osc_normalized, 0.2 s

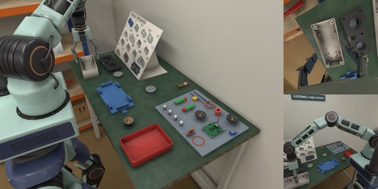R 250 576 84, 0 0 -100, 100 -9 0, 110. Base. Camera 119 -537 635, 31 72 -62, 91 -42 -3

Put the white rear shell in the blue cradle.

[-0.001, 0.008, -0.003, 0.000, 0.000, 0.000, -0.59, 0.000, 0.000, 0.000]
